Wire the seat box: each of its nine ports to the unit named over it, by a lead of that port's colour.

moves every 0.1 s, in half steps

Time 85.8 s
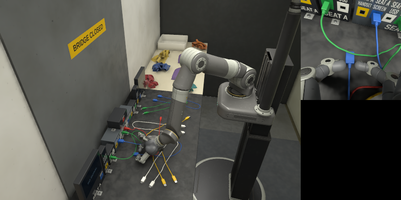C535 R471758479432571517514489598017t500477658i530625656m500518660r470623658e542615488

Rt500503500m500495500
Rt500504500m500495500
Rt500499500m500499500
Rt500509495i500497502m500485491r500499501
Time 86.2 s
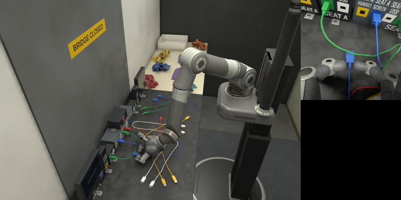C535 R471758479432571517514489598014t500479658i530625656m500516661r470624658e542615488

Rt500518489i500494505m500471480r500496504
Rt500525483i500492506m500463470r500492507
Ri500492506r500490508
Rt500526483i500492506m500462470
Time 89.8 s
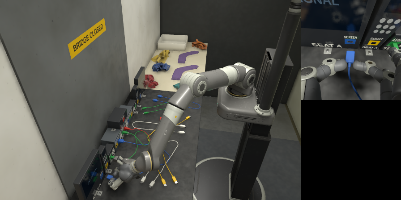C535 R441748432430568521525496597012t500479660i530595676m500514661r470594676e542638473

hold
hold
Ri500507497r500508496
Ri500518490r500520488
Ri500523486r500523486
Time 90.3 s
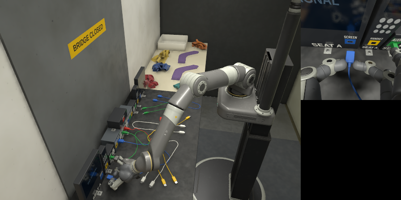C535 R441748432430568521526496597012t500479660i530601673m500514661r470601673e542638473

Ri500521486r500521486
Ri500515489r500514490
Ri500510492r500510492
hold
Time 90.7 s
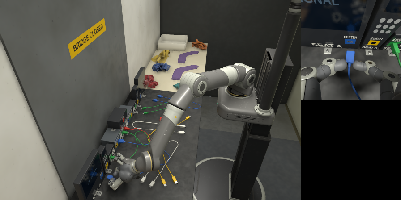C535 R441748432430568521526496597012t500479660i530622659m500514661r470622659e542638473

hold
hold
R489500505493490501500
R477500508487484504500
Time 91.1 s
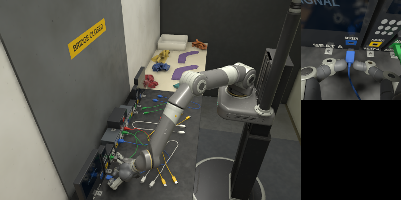C535 R439749433428568516521499598012t500479660i530626656m500514661r470626655e542637474

R477498511489488503500
R483498505
R484500504
R487500504
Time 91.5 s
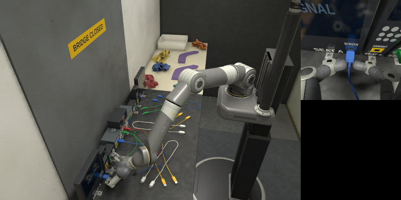C535 R436749434428568511518503598012t500479660i530626656m500514661r470629653e540636477

R491498503
R493498501
R493498501
hold
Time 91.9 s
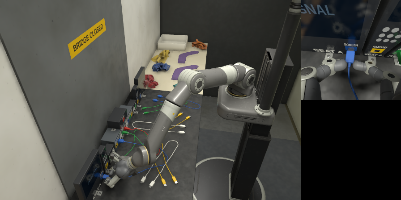C535 R436749434428568511518503598012t500479661i530626656m500514661r470629653e540636477

hold
hold
R490498504
R486498505
R482496504
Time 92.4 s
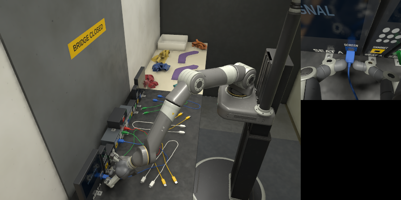C535 R436749434428568511518503598012t500479661i530626656m500514661r470629653e540636477

R477496508
R476498509
R474498508
R473498509
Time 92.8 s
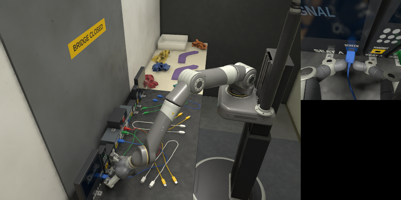C535 R435748433428569511518504598012t500479661i530626656m500514660r470629652e539637477

hold
R471500513
hold
hold
